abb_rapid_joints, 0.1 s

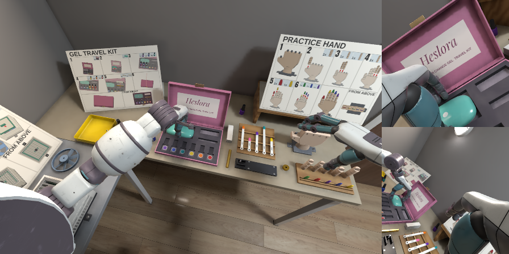R joints -12 53 17 132 78 -46 -23, 481 -301 252, 31 28 -91, 68 60 42, 119, tips 21 -14 152, 30 130 154, 6 130 155. L joints 21 31 -30 113 12 -74 38, 601 173 38, 0 -1 -100, -100 1 0, 62, tips 22 -15 153, 30 -97 155, 6 -97 155. Torso joints 553. Base. Head 13 54. Camera 121 16 742, 57 13 -81, 22 -98 0
T_ROB_R: MoveAbsJ [-11.9,52.7,16.6,131.6,78.4,-46.2,-23.2], vmax, fine, tool0;
T_ROB_R: g_MoveTo 119.0;
T_ROB_R: Set_thumb [21.4,-13.6,151.9];
T_ROB_R: Set_index [29.9,129.6,153.6];
T_ROB_R: Set_middle [5.8,130.3,154.5];
T_ROB_L: MoveAbsJ [21.5,31.5,-29.6,112.9,11.8,-73.8,37.8], vmax, fine, tool0;
T_ROB_L: g_MoveTo 61.8;
T_ROB_L: Set_thumb [21.6,-14.7,153.4];
T_ROB_L: Set_index [29.8,-96.6,154.6];
T_ROB_L: Set_middle [5.7,-97.1,154.7];
Set_torso [552.5];
Set_base [0.0,0.0,0.0];
Set_head [12.8,54.4];

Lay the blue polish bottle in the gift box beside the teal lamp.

T_ROB_R: Set_thumb [21.2,-13.5,151.9];
T_ROB_R: Set_index [30.0,129.5,153.6];
T_ROB_R: Set_middle [5.7,130.2,154.5];
T_ROB_L: g_MoveTo 70.2;
T_ROB_L: Set_thumb [21.6,-10.7,153.4];
T_ROB_L: Set_index [29.8,-103.6,154.6];
T_ROB_L: Set_middle [5.8,-103.1,154.7];
Set_base [-0.1,0.0,0.0];
